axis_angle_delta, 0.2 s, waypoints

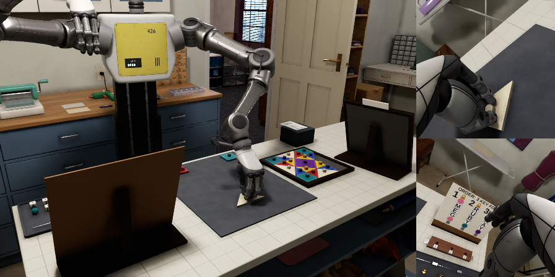R 531 -240 1318, 0 0 -100, 100 0 0, 104, tips 9 -10 133, 25 112 135, 7 113 135, -11 113 131. L 734 185 850, 0 0 -100, -100 -9 0, 9, tips 16 -37 135, 26 -61 136, 7 -62 135, -11 -44 71. Base. Camera 1603 -327 1423, -86 37 -35, 39 92 0

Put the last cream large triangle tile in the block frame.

right position: 0.0 0.0 -0.1
left position: 0.0 0.0 -0.1; gripper: 0.0; thumb: 0.0 -0.2 -0.1; index: -0.1 0.2 0.0; middle: 0.0 0.4 0.0; ring: 0.0 0.0 0.0
